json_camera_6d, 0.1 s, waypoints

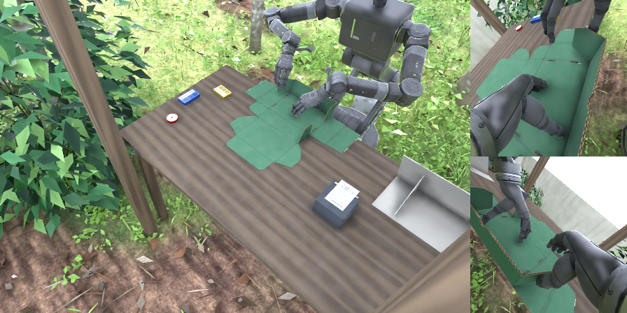R 239 -352 1604, -11 89 43, -26 39 -88, 71, tips 14 3 124, 21 88 126, 4 88 125, -12 89 122, -27 87 110. L 340 -226 1575, 5 49 87, 100 -5 -3, 96, tips 15 12 123, 21 -105 124, 4 -107 125, -13 -107 122, -28 -102 104. Base. Camera 1898, -1 -64 -77
{"right": {"position": [0.239, -0.352, 1.604], "rotation": [0.960, 0.211, -0.186, -0.258, 0.395, -0.882], "gripper": 0.071, "thumb": [0.014, 0.003, 0.124], "index": [0.021, 0.088, 0.126], "middle": [0.004, 0.088, 0.125], "ring": [-0.012, 0.089, 0.122], "little": [-0.027, 0.087, 0.110]}, "left": {"position": [0.340, -0.226, 1.575], "rotation": [-0.024, -0.870, 0.492, 0.998, -0.046, -0.033], "gripper": 0.096, "thumb": [0.015, 0.012, 0.123], "index": [0.021, -0.105, 0.124], "middle": [0.004, -0.107, 0.125], "ring": [-0.013, -0.107, 0.122], "little": [-0.028, -0.102, 0.104]}, "base": [0.000, 0.000, 0.000]}

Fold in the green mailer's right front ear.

{"right": {"position": [0.297, -0.322, 1.594], "rotation": [0.930, 0.279, -0.239, -0.362, 0.590, -0.721], "gripper": 0.066, "thumb": [0.015, 0.008, 0.125], "index": [0.021, 0.088, 0.126], "middle": [0.004, 0.087, 0.125], "ring": [-0.012, 0.089, 0.122], "little": [-0.028, 0.091, 0.108]}, "left": {"position": [0.342, -0.220, 1.582], "rotation": [-0.023, -0.874, 0.486, 0.996, -0.059, -0.059], "gripper": 0.096, "thumb": [0.015, 0.012, 0.123], "index": [0.021, -0.106, 0.124], "middle": [0.002, -0.111, 0.125], "ring": [-0.012, -0.106, 0.122], "little": [-0.028, -0.105, 0.102]}, "base": [0.000, 0.000, 0.000]}
